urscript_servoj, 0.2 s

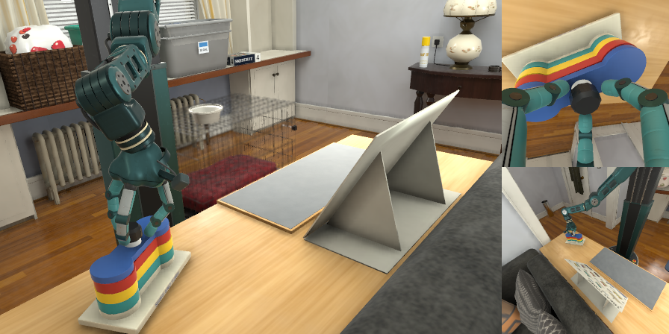R joints 46 45 39 21 -94 65, 445 -374 128, -10 -26 -96, -35 -89 28, 45, tips 0 -31 153, 27 15 153, -27 15 152. Torso joints 752. Base. Camera 1026 -680 490, -63 67 -38, 74 67 -5
servoj([0.8026, 0.7924, 0.6730, 0.3736, -1.6406, 1.1372])
rq_move(177)
set_thumb([0.000, -0.031, 0.153])
set_index([0.027, 0.015, 0.153])
set_middle([-0.027, 0.015, 0.152])
set_torso([0.752])
set_base([0.000, 0.000, 0.0000])

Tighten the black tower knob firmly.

servoj([0.8013, 0.7969, 0.6638, 0.2493, -1.7902, 0.6619])
set_middle([-0.026, 0.015, 0.152])
set_base([0.000, 0.000, 0.0001])
